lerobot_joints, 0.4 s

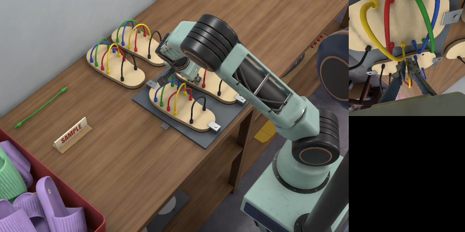R joints -29 45 -40 111 -3 31 88, 496 -147 69, 2 -47 -88, 100 7 -1, 10. Torso joints 352. Base. Camera -82 661 1191, 38 -46 -80, -77 -64 0
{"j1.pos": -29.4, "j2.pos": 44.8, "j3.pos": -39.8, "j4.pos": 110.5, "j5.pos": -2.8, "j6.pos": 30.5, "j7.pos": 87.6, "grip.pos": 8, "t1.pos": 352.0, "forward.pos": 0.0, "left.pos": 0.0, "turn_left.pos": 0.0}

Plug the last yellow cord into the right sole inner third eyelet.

{"j1.pos": -29.0, "j2.pos": 46.0, "j3.pos": -39.2, "j4.pos": 110.3, "j5.pos": -2.3, "j6.pos": 29.6, "j7.pos": 87.8, "grip.pos": 0, "t1.pos": 352.0, "forward.pos": 0.0, "left.pos": -0.1, "turn_left.pos": 0.0}
